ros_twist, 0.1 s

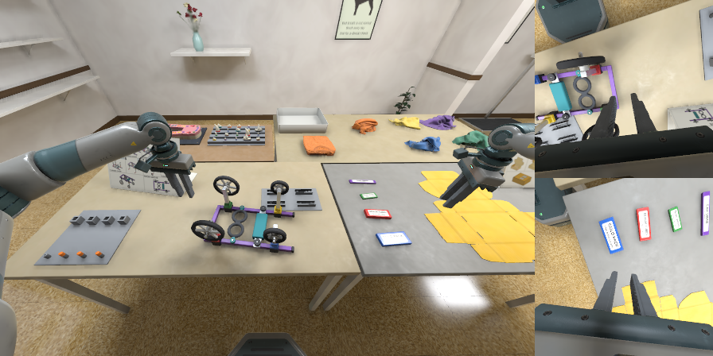R 553 -651 210, 0 0 -100, 93 -37 0, 27. L 579 297 223, 1 0 -100, 13 99 0, 30. Base. Head 0 43. Camera 139 -1 709, 73 0 -68, 0 -100 0

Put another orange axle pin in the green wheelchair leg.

right_twist: {linear: {x: -0.003, y: 0.000, z: 0.001}, angular: {x: 0.00, y: 0.00, z: 0.00}}
right_gripper: {position: 0.027}
left_twist: {linear: {x: -0.094, y: 0.250, z: -0.071}, angular: {x: 0.00, y: 0.00, z: 0.00}}
left_gripper: {position: 0.030}
cmd_vel: {linear: {x: 0.000, y: 0.000}, angular: {z: 0.00}}
head: {pan: 0.00, tilt: 0.00}
